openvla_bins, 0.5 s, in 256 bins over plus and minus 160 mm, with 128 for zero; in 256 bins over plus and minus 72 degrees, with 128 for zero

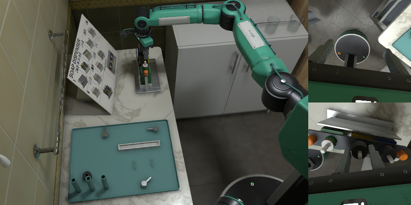R -50 -235 1454, 0 60 80, -47 -71 53, 39. L 142 356 752, 0 61 79, -56 -65 50, 110. Base. Camera 1175, 0 -61 -79

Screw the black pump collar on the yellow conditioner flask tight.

128 128 128 128 69 49 90 128 128 128 128 128 128 255 128 128 128
